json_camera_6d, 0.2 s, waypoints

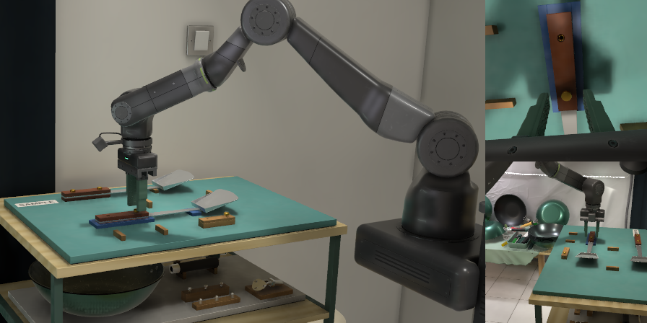R -241 95 1841, -3 98 22, -53 -20 82, 40. Base. Camera 565, 5 -97 -22
{"arm": {"position": [-0.241, 0.095, 1.841], "rotation": [-0.846, 0.090, -0.525, -0.532, -0.198, 0.823], "gripper": 0.040}, "base": [0.000, 0.000, 0.000]}

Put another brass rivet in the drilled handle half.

{"arm": {"position": [-0.224, 0.073, 1.837], "rotation": [-0.846, 0.090, -0.525, -0.532, -0.198, 0.823], "gripper": 0.040}, "base": [0.000, 0.000, 0.000]}
